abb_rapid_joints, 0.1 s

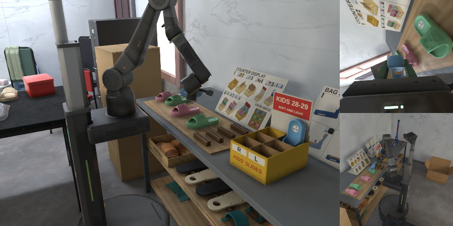R joints 44 42 102 68 74 -43, 428 -114 202, 53 73 -44, -40 -24 -88, 41. Torso joints 525. Base. Camera -251 -1360 621, 37 86 -35, 91 -40 -4
MoveAbsJ [44.1,42.4,102.2,68.0,73.8,-42.6], vmax, fine, tool0;
g_MoveTo 40.7;
Set_torso [525.4];
Set_base [0.0,0.0,0.0];

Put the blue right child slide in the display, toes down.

MoveAbsJ [44.5,41.7,98.0,62.1,73.5,-44.4], vmax, fine, tool0;
g_MoveTo 36.3;
Set_base [-0.1,-0.1,0.0];
